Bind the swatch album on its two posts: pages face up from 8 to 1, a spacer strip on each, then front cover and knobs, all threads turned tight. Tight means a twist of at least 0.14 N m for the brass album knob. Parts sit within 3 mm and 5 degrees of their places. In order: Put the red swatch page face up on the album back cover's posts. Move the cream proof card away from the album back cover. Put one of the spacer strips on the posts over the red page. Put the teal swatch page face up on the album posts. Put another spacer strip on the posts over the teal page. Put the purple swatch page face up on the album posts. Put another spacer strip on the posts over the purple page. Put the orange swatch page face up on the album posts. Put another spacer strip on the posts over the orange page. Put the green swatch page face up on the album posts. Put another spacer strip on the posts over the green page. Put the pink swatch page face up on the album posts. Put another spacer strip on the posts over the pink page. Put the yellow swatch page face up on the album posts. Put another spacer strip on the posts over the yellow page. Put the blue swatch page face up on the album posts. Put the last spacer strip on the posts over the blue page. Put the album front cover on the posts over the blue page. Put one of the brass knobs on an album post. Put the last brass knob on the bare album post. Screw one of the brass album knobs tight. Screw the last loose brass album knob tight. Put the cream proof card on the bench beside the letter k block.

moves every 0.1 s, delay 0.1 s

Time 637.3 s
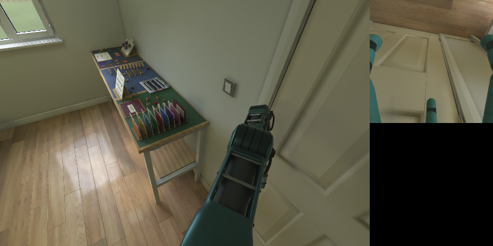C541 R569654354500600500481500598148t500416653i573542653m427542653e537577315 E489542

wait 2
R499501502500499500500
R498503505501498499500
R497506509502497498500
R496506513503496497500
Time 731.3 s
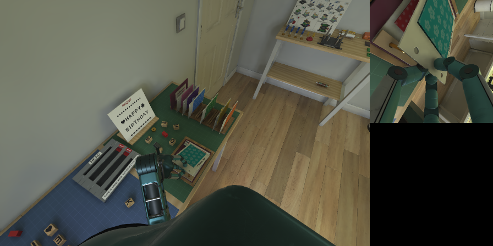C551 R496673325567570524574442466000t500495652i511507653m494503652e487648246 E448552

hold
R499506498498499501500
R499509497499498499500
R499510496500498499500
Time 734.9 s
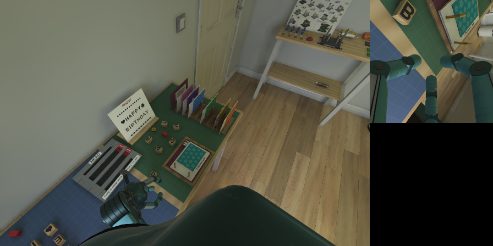C551 R468673300551575543586451484032t500475652i521512652m479512652e497648230 E448552

R444503456487485514500
R444504454486485514500
R444503453486485514500
R444503453487485513500
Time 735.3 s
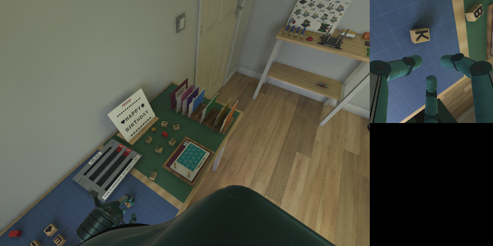C552 R444674280526590536594468511032t500475652i521512652m479512652e497648233 E448552

R444503452487485513500
R445502452486485513500
R446502452486486512500
R446501451486487512500
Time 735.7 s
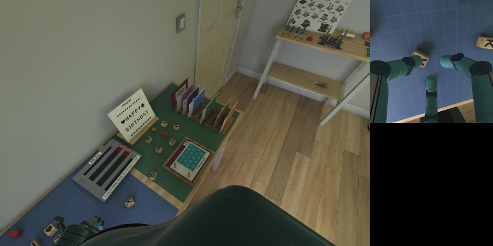C552 R421675260504597522593488536032t500476652i521512652m479512652e492649237 E448552

R446500450486487512500
R447499449486487511500
R448499449487487511500
R448499448487487511500
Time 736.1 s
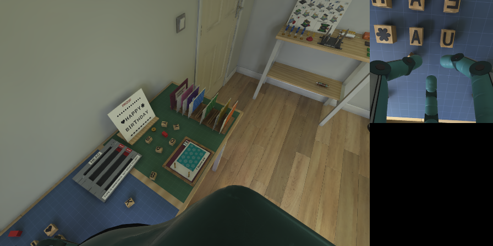C551 R399675238487599503584510553032t500476652i521512652m479512652e482648239 E448552

R449498448487488511500
R450498448486488511500
R450501446486489511500
R453503448486490511500
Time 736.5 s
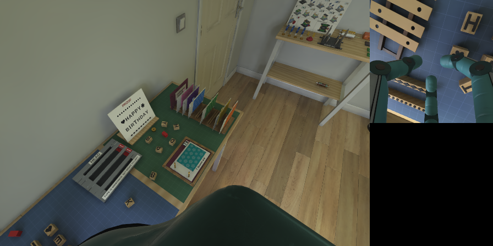C551 R378674216475595481571532563032t500476652i521512652m479512652e470646238 E448552

R465504461489493508500
R479503477493496505500
R490502490497498503500
hold
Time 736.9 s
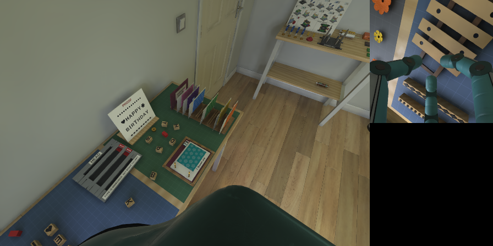C551 R366676201469589467561546564032t500476652i521512652m479512652e460643236 E448552

hold
hold
R494512496
R490522491500501500500
